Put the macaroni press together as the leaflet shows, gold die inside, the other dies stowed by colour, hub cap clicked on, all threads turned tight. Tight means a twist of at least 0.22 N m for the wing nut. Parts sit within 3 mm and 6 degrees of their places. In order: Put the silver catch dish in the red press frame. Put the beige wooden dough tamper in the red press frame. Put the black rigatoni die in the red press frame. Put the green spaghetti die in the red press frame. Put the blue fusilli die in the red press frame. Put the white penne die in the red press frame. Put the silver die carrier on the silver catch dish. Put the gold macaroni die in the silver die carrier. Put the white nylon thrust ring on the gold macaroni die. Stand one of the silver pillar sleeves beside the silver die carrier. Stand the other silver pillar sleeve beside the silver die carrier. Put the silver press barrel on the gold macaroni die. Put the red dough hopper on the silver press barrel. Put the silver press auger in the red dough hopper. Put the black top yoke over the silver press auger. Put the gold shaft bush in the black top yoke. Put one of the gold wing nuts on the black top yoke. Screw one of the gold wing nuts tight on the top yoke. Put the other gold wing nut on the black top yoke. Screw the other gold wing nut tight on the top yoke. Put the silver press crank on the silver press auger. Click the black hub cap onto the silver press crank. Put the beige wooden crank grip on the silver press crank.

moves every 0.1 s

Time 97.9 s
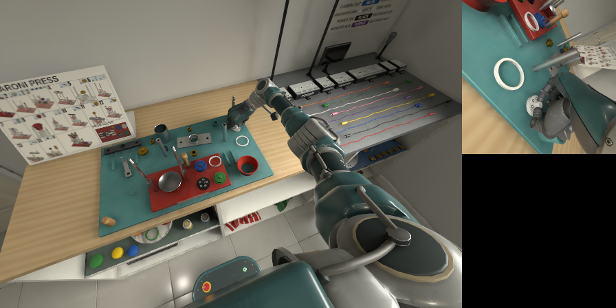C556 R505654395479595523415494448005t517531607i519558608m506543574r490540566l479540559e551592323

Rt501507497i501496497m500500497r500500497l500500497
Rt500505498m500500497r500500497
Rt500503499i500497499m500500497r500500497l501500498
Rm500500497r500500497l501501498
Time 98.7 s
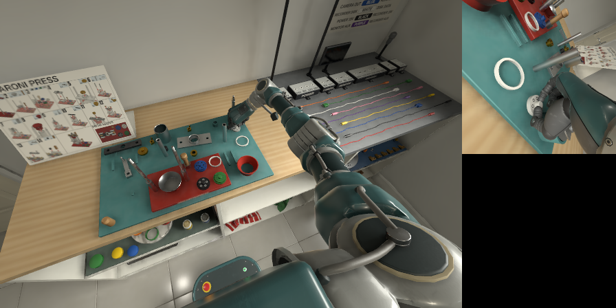C556 R504655395479595523415493448002t518534606i518558608m507544567r490541560l479540554e551592323

R500481498
R500468495500502500500
R501459492500505500500
R502458486500510500500
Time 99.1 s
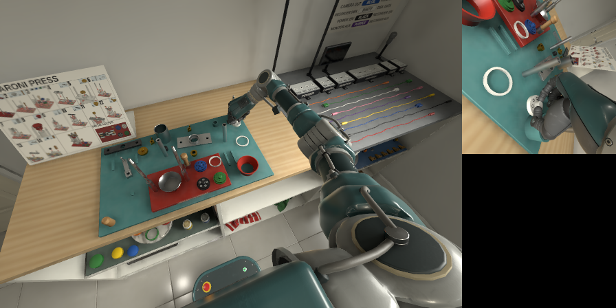C556 R505643394480595524413494451002t518534606i518558608m507544567r490541559l479540553e559591321

R502463481500515500500t500503499m500501499r500501499
R503475473500517500500i501496498m500501498r500501498l500501499
R504486467500517501500t500504498i501495497m500501498e544500475
R504498461500517501500t500505498m500500498r499501498l500501499e543500471
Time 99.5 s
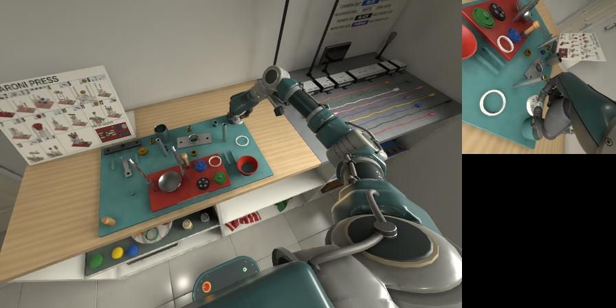C556 R507631384487595528404495473003t517534606i518558607m507545565r490542558l478541552e577591312

R503506459500518501500t500506497i501494497m500500498e539499470
R497511458499519500500l500500499
R490512459499519500500i501493497r500501499
R481512461500519501500
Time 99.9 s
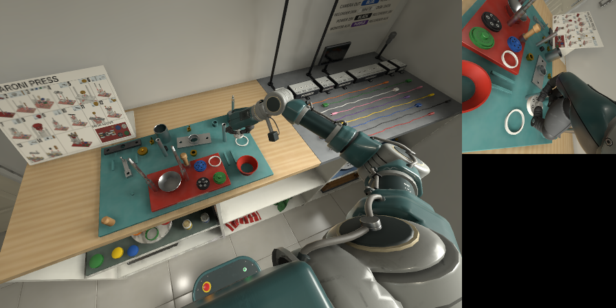C556 R506635368496595531400496500003t517534606i518558607m507545563r490543557l478542551e591591301

R475512465500519501500
R469511469500519500500
R465510474500519500500
R465510477500519500500
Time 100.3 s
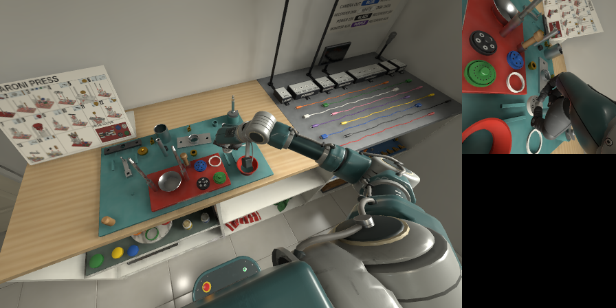C556 R494640356505595531404496528002t517534606i518558608m507545563r490543556l478541551e587599297

R467512479500519500500
R475512484501515500500
R485513490501509500500
R494509495500504500500
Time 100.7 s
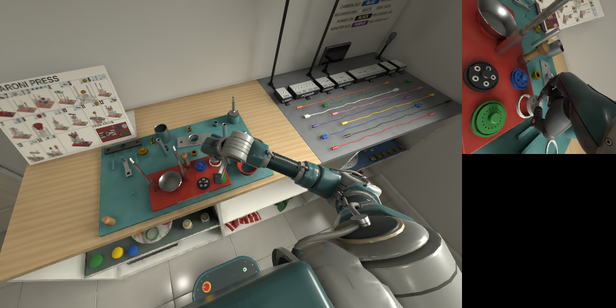C556 R485646350511595529412496548002t517534606i518558608m507545563r490543556l478541551e576612295

R498504498500502500500
hold
hold
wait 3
R500500500
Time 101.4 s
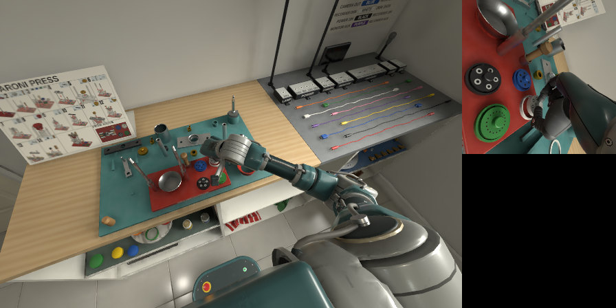C556 R484647349512595529413496550002t517534606i518558608m507545563r490543556l478541551e575613294

hold
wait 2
R500500499
R500502499501500501500
R501504499
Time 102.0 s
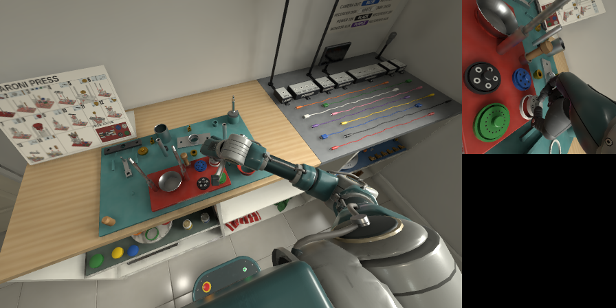C556 R484647350511595529413495550002t517534606i518558608m507545563r490543556l478541551e575613294

R500505499
R500505499
R499505499
R499505499
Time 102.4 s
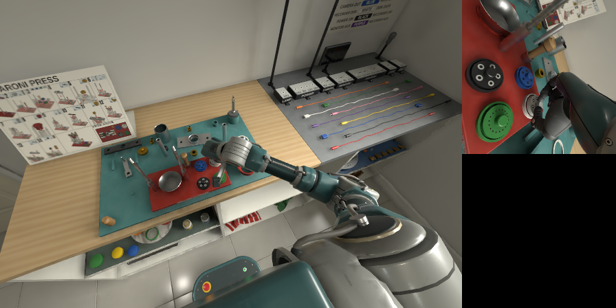C556 R485650350511595529413495550002t517534606i518558608m507545563r490543556l478541551e576613293

R499505499
R500505499
hold
R499500499
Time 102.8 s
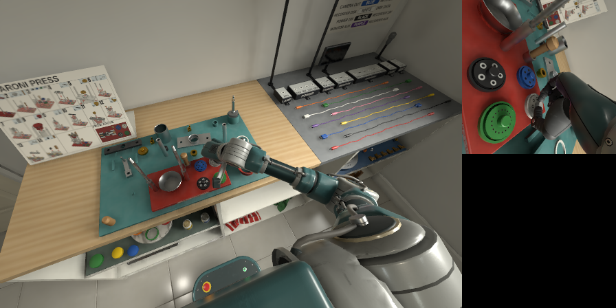C555 R484651350511595530413494550002t517534606i518558608m507545563r490543556l478541551e575614292

hold
hold
R500500499
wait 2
Rt500503499i501495498
Rt500501500i500499500
R500499499t500499500i500501500
Rt500498500i500502500
Rt500497501i500502500
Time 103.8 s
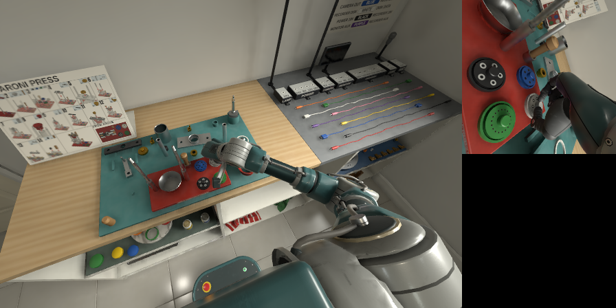C556 R485651350511595529413495550005t517533606i518560608m507545563r490543556l478541551e576614292

Rt500497501i500503500
Rt500494501i499506500m500499503r500498502l500499501
R499500499t500493501m500499507r500499503l500499503
Rm500498507r500498506l501497504
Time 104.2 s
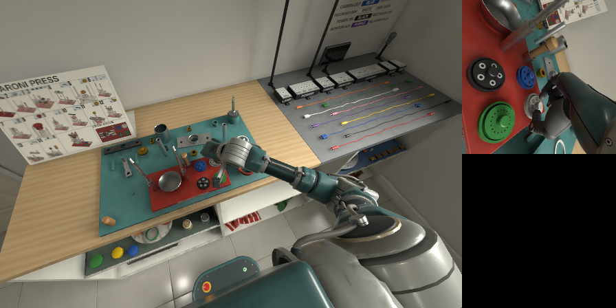C556 R484650350511595529413495550013t517526607i517566608m507543568r490542559l478540553e575614292

Rt500496500m500500506r500500504l501499505
Rm500500505r500500504
Rt500499500r500499505l500500504
R500497499t500501499i500499499
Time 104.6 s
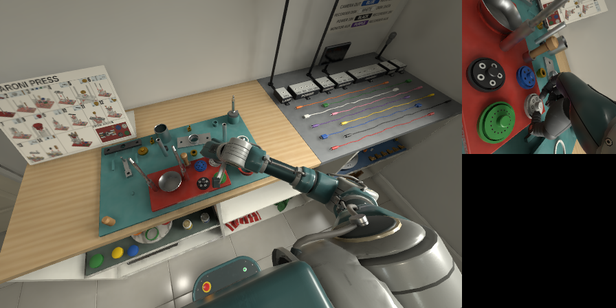C556 R484651350511595529413495550015t517525606i517566608m507543574r490541565l478539558e575614292

R500491498t501504499i501496498m500501499r500499500l501500500
R499486499t501505499i501496498m500500497r500500497l501501497
R499486499i500496499m500500497
R499488499t500500501i499503501m500500502r500500502l500500502
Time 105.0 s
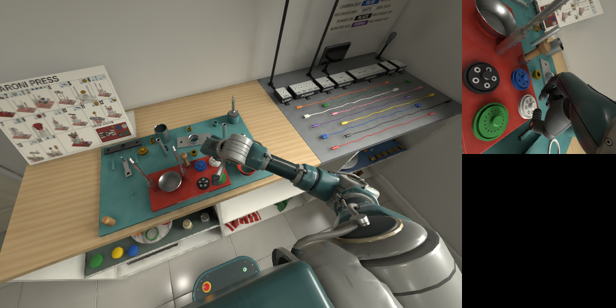C556 R485646350511595529413495550009t518529605i518562606m507543571r490540563l479540556e576613294

Ri499504502m500500502r500500502l500499503
Rm500500502r500500502l500500502
Rm500500501l500500501
hold
Ri500501501
Rt501495507i500507509m499501508
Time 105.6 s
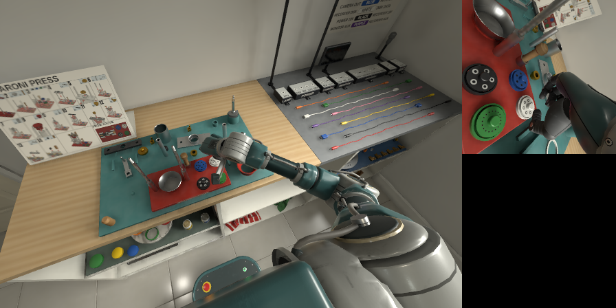C556 R484645350511595529413495550012t517528607i517567609m507543574r490540566l478539560e575612294

Rt501483516i500521516m498507527
Rt501471516i502532514m499533545
Rt499468509i504529506m499556540
Rt498480502i506516500m499552521
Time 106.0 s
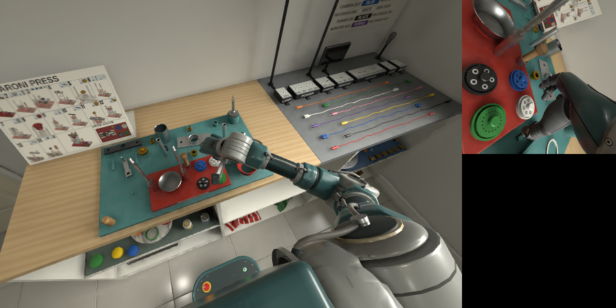C556 R484645350511595529413495550085t518495625i520603625m504586625r490540566l478539560e575612294

R500499498t497490499i505505499m502531504
Rt498495499i503501500m502512500
Ri501503499
Rm501502500
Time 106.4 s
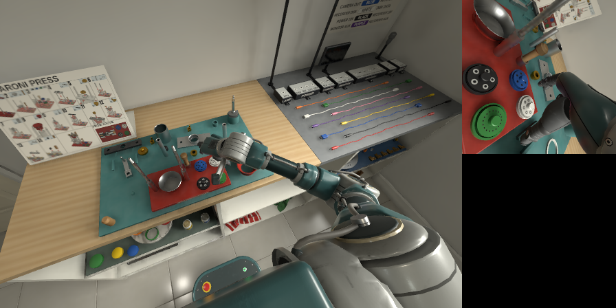C556 R485644350511595529413495550096t515488623i524604625m506606626r490540566l478539560e576612294

R499498502500501500500t500508501i500496500m500495499
R499495509500503500500t499513502i500490501m500489500
R499493520498506501500t499515501i500490500m500488500
R500493533497510501500t500512500i500493499m500487500
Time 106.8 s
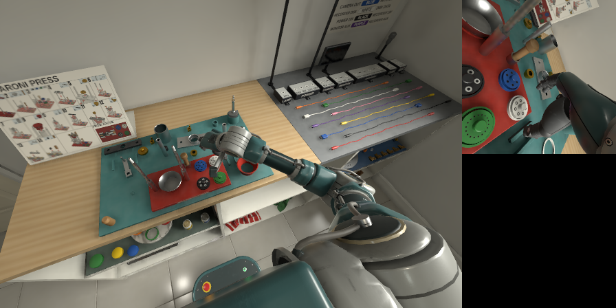C556 R485643356512596527417495555076t515502625i523593626m506594625r490540566l478539560e573612296

R498494542496513501500t500510500i500493499m500488500
R491495544496515501500t500505500i500490500m500494500
R481495540496515501500t500504500i500496500m500495500
R468496529496515502500i500496500m500497500
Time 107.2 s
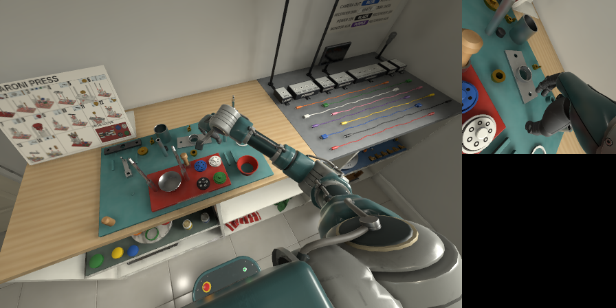C556 R480641373515597517430498572060t515510625i523585626m506584625r490540566l478539560e560612304

R459498518496515502500t500503500i500499500
R454500509496515502500t500499500i501500500
R459503505497513502500t500501500i500499500m500499500
R471508501499509501500t500506500i500497500m500496500r500500499l501500499
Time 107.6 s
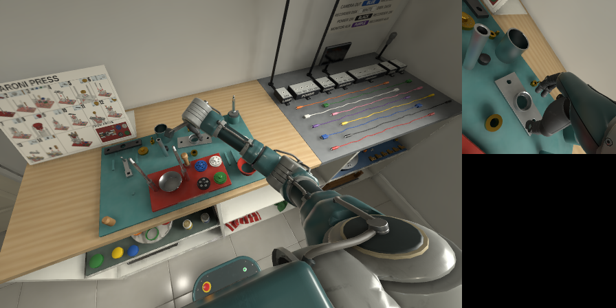C556 R463643377514599507446501584057t515511625i524583626m506583625r490540566l478539560e539613309

R484510500500505501500t500500499i500500499m500499500r500500501l501500500
Rt500499500i500499500
R498501499500501500500m500502500r500500501
hold
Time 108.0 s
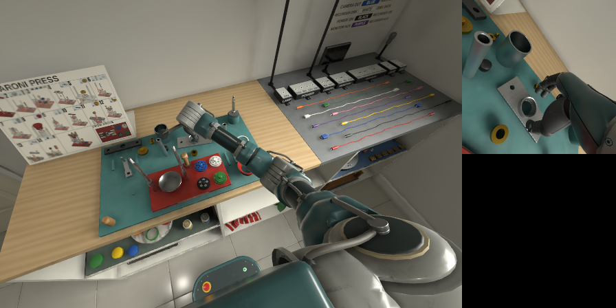C556 R460645377514599506449502586056t515511625i524582626m506582625r490540566l479539560e534613309

hold
R500505499t500502500i500499500m500499500
R500509499t500507500i500497500m500497500r500500498l500500499
R500513498t500502500i500499500m500499500r500500499l499500500
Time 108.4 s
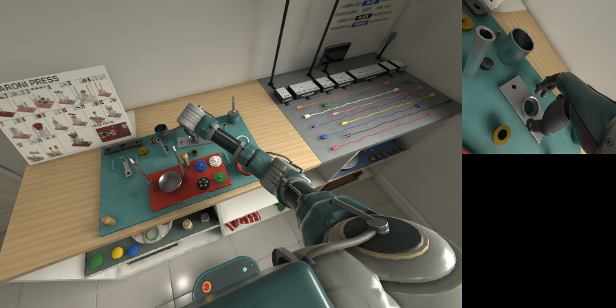C556 R460648377514599506449502586050t515515625i524580626m506581625r490540566l479539559e534614308

R499512498m500499500l500500501
R499509499t500498500r500500501l500500501
R500505499
R500502499t500499500
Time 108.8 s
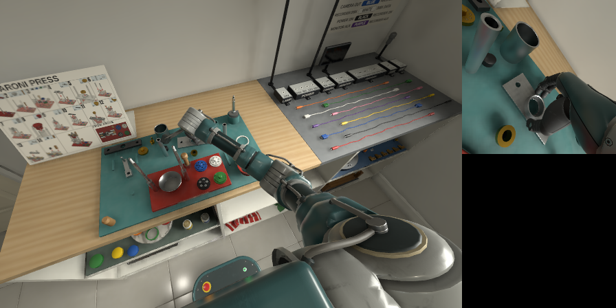C556 R460651377514599507449501586052t515514625i524581626m506580625r490540566l478539560e534615307

hold
Rt500503500i500497500m500497500
Rt500505500i500495500m500495500
Rt500505500m500495500
Rt500505500i500495500m500495500
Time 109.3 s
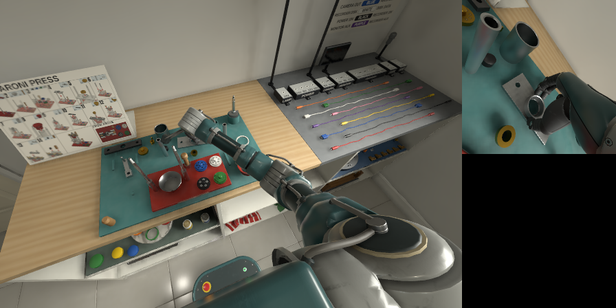C556 R460651377514599507449501586045t515517625i524578626m506576625r490540566l478539560e534615307

Rt500499500i500495500m500498500
Rt500499500i500494500m500500499
Rt500502500i500499500m500499500
Rt501510499i500496499m500495499r500500499l501500499
Rt501518496i499492498m500491498r500500497l501500497
Rt501521495i499489498m500489497
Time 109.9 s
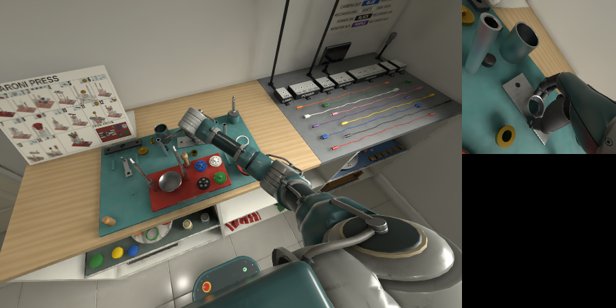C556 R460651377514599507449501586042t515518625i524575626m506575625r490540566l479539559e534615307

Rr500500497l501500497
Rt501520496i499488498m500488497r500500497l501500497
Rr500500497
Ri499489498r500500497l500500498
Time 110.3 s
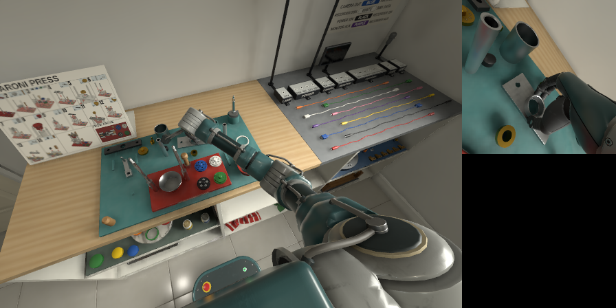C556 R460651377514599507449501586040t515519624i524574625m506575625r490540561l479539555e534615307

Rr500500497l500500498
R500499498500500500500
R500493498r500501498l500501498
R499483498t501517496i499491498m499490497e501494507
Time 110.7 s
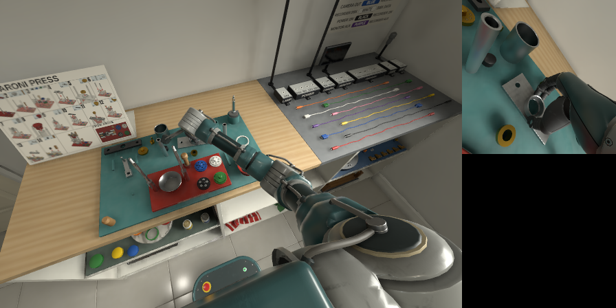C556 R461651377514599507449502586040t515519624i524574625m507574625r491540558l479539553e534615307

R499468499t500516497i499492499m499492498
R499456497t501518496m500491497r499501499l500501499
R498449493500499500500t501520496i499491498m500490497
R496447489t501521495i499490498m500489497r500501499l500501499
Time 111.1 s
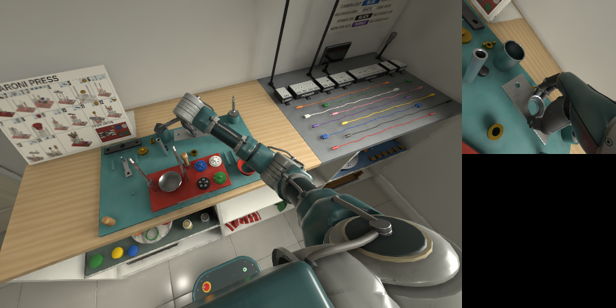C556 R460634376514599507449501586040t515519624i524574625m506574625r490541557l478541551e534611311

R495448484500498500500r500501499l500501499
R494449479500497500500r500502499
R493452473500496499500
R491456467500496499500
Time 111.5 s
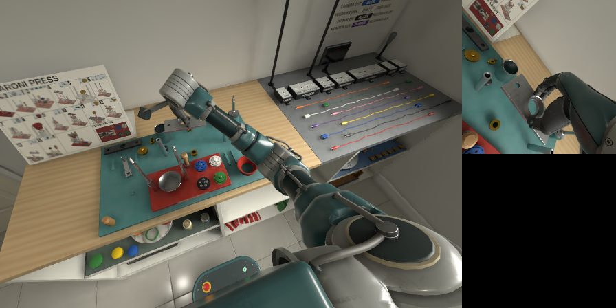C556 R458613368513599508445501584040t515519624i524574625m506574625r490543556l478542551e531606316

R489461462499496500500
R488465458499497500500e489485509
R488471454500497500500e492481512
R487474452500497499500e494477515
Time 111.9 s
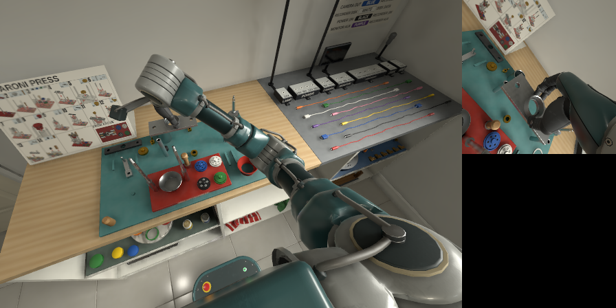C556 R453598351513599509441500581040t515519624i524574625m506574625r490543556l478542551e526600319

R486477451499496499500e492472517
R486479451499496500500e491468517
R487486452500497500500e489471513
R488493457500498500500e491474511
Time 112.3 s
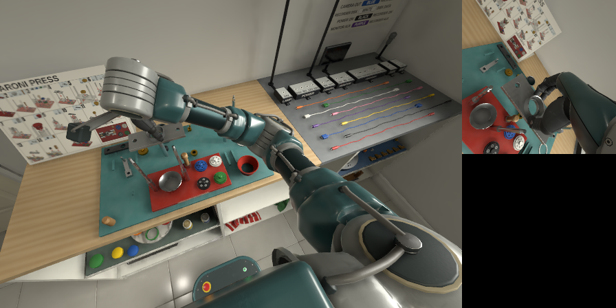C556 R447590332512599510437500578040t515519624i524574625m506574625r490543556l478542551e522588326

R491504470499498500500e498480508
R496511484e505489506
R499509494e505496503
R499503497e502499501
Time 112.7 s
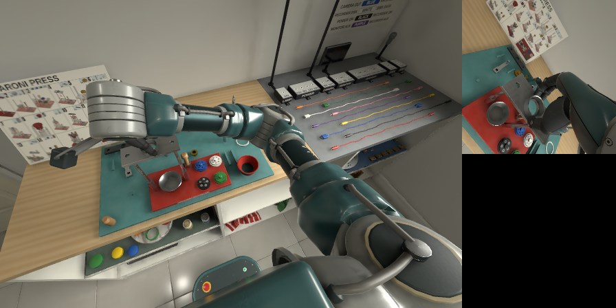C556 R445592324512599510436500577040t515519624i524574625m506574625r490543556l478542551e523582328

hold
hold
hold
hold
R499501499500501500500
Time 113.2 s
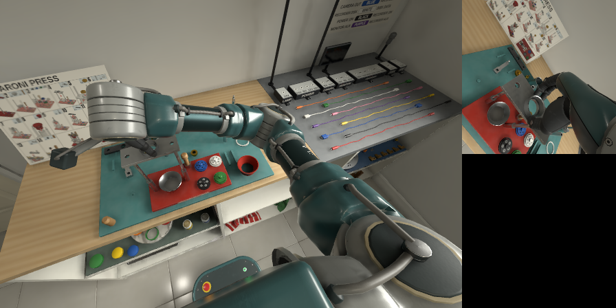C556 R445592324512599509436501577040t515519624i524574625m506574625r490543556l478542551e523582328

R499503499499503499500e499496501
R498504498499503499500e501493503
R499504498e503493503
R500504499e505494503
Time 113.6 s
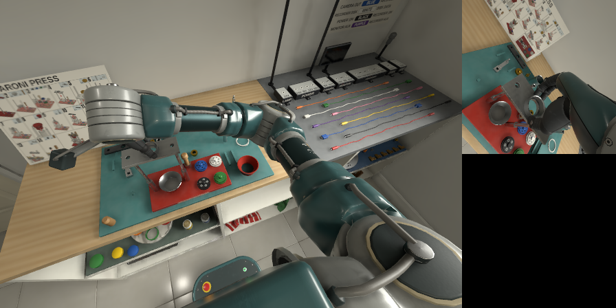C556 R445594323513599508438502579040t515519624i524574625m506574625r490543556l478542551e523580329

R500504499e505494503
R499504498e505494503
R499504498e503494502
R500505498e506494503
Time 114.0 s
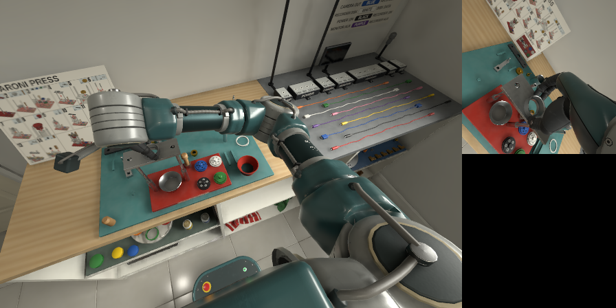C556 R444596324513599508438502579040t515519624i524574625m506574625r490543556l478542551e525578330

R500505499e505493503
R500504499e503493502
R499504499e503494502
R499504498e504495502
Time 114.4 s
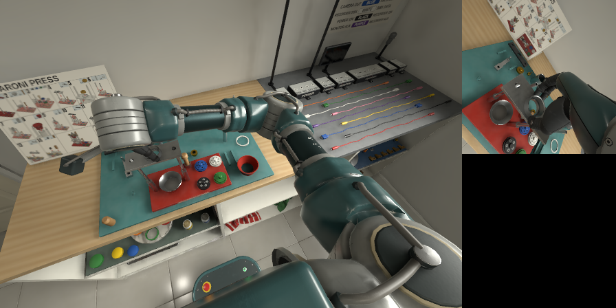C556 R445599324513599508438501579040t514519624i524574625m506574625r490543556l478542551e526575331

R499505498t503521495m500489496
R500503498
hold
R500500499
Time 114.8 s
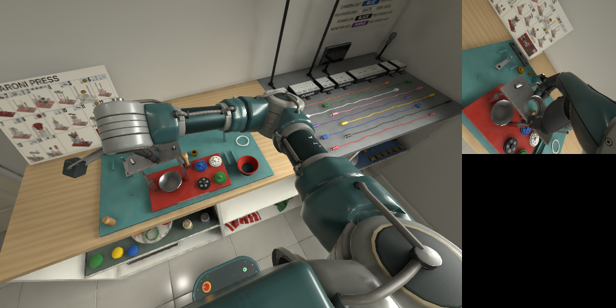C556 R445600324513599508438501579040t515519624i524574625m506574625r490543556l478542551e527575331

hold
hold
R499505498
R499511498
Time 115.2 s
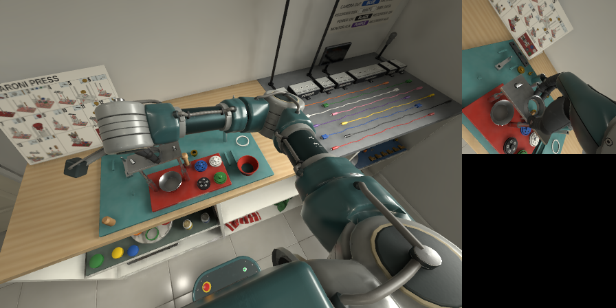C556 R444601324513599508438501579040t515519624i524574625m507574625r490543556l478542551e527575331

R499520498
R499526498
R499530498
R500531498
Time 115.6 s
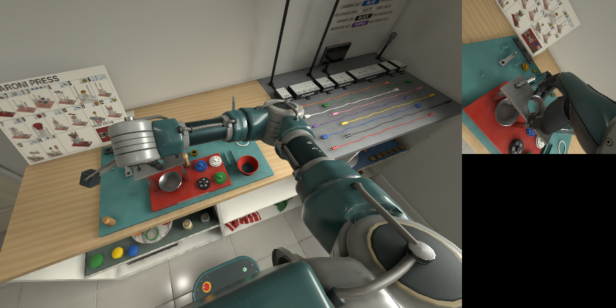C556 R444612324513599508438502579040t515519624i524574625m507574625r490543556l478542551e529581330

R500531498
R500530499e505512495
R499528499e505510496
R499524498e504509496
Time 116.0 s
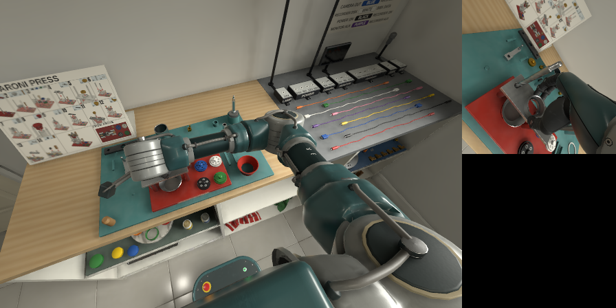C556 R444624324513599508438502579040t515519624i524574625m507574625r490543556l478542551e531587327

R500516498
R500508499
hold
hold
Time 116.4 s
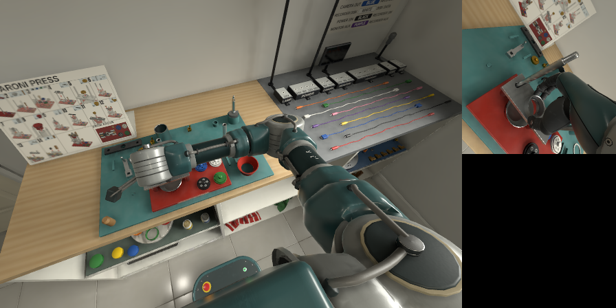C556 R444629324513599509438501579040t515519624i524574625m507574625r490543556l478542551e532589327

R499499499
hold
hold
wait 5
Rt502515498i499493499m500492498
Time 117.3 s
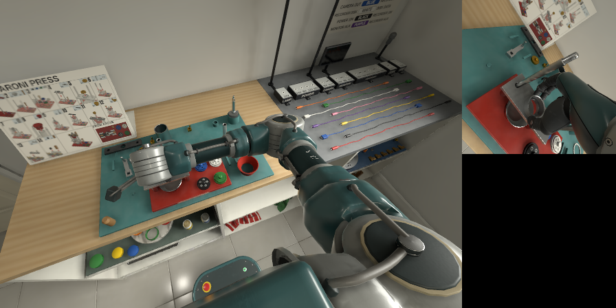C556 R444629324513599508439501579040t515519624i524574625m507574625r490543556l478542551e532589327

R500501498t501504500i500498500m500498500
R500502498t500499500i500501500m500501500
Rt500499500i500502500m500501500
Rt500499500i500502500m500502500
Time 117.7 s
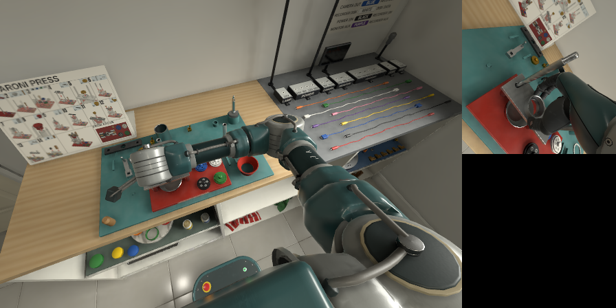C556 R444629324513599509439501579044t515517625i524575625m507576625r490543556l478542551e532589327

Rt500498500i500503500m500502500
Rt500494500i500507500m500506500r500499502l500499501
Ri500508500m500507500r500498504l500498504
Ri500508500m500504500r500497505l501498506
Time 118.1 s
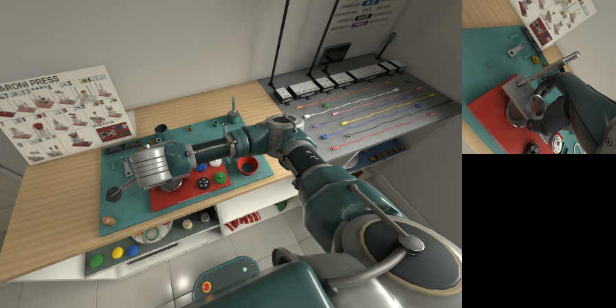C556 R444629324513599509439501579054t514512625i524581625m507582625r490542558l478541552e532589327

R499500499r500499506l500500504
Rm500499500r500499504l500500502
Ri500499500r500500504l500500502
R500497499i500497500r500500502
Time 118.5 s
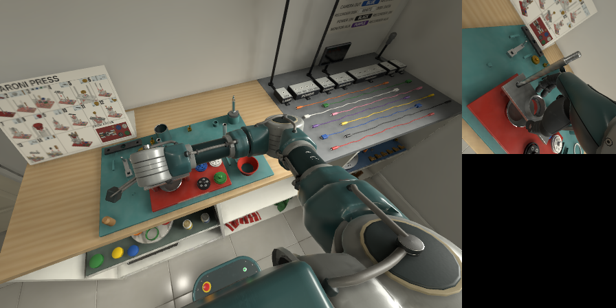C556 R444629324513599508439501579058t515511625i524585625m507583625r490540564l478540557e532589327

R500492499r500500502
R500488499l501500501
R499486498l501500501
R499487498
